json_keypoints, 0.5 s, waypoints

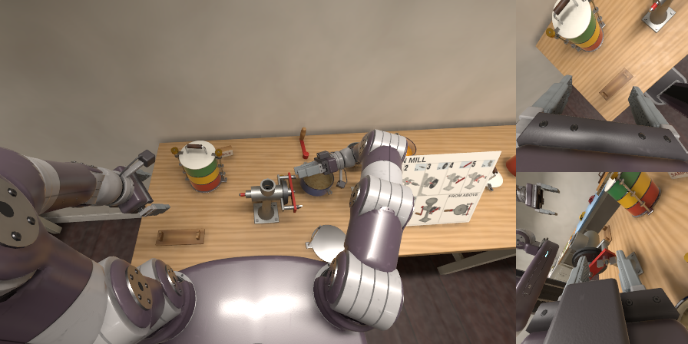R 465 -177 188, -18 97 -17, 72 1 -69, 48. L 317 256 340, 42 -13 -90, -79 -54 -29, 94. Base. Head -3 56. Camera 14 -4 860, 56 -3 -83, -5 -100 0
{"right": {"points": [486.0, -292.9, 208.0, 440.4, -176.9, 210.9, 489.5, -176.2, 164.2]}, "left": {"points": [266.0, 271.3, 447.6, 271.9, 225.1, 323.2, 361.7, 286.9, 356.8]}, "base": [0.0, 0.0, 0.000], "head": [-0.050, 0.971]}

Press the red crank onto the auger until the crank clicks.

{"right": {"points": [481.3, -299.7, 299.9, 450.9, -178.9, 303.1, 499.0, -184.2, 256.8]}, "left": {"points": [280.5, 255.9, 427.1, 275.0, 237.6, 295.7, 379.0, 230.5, 341.7]}, "base": [-0.2, 0.0, 0.000]}
